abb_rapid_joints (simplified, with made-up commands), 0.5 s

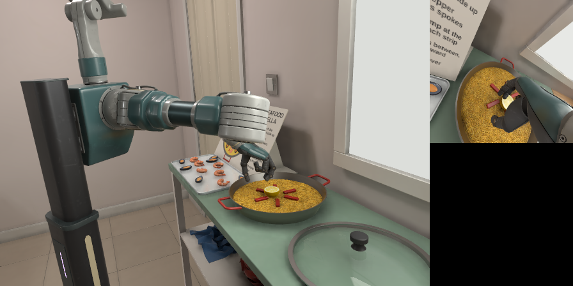R joints 76 93 -95 141 39 -84 102, 363 -354 81, 0 0 -100, 68 -74 0, 47, tips 15 16 124, 23 78 125, 6 78 125, -10 40 64, -22 40 56. Torso joints 703. Base. Camera -451 -848 475, 75 61 -27, 61 -79 -7
MoveAbsJ [76.2,93.1,-95.0,140.5,38.8,-83.9,102.5], v10, fine, tool0;
g_MoveTo 46.8;
Set_thumb [14.7,16.0,124.4];
Set_index [23.2,77.8,125.5];
Set_middle [6.0,77.8,125.5];
Set_ring [-9.9,39.9,64.3];
Set_little [-22.2,40.1,56.1];
Set_torso [703.2];
Set_base [0.0,0.0,0.0];

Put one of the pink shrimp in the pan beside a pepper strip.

MoveAbsJ [80.0,69.8,-96.9,139.1,39.7,-92.0,105.8], v300, fine, tool0;
g_MoveTo 47.5;
Set_thumb [14.8,15.5,124.4];
Set_index [23.1,78.0,125.4];
Set_middle [6.0,78.1,125.5];
Set_ring [-9.9,39.9,65.7];
Set_little [-21.6,40.0,58.1];
Set_base [0.0,0.1,0.0];
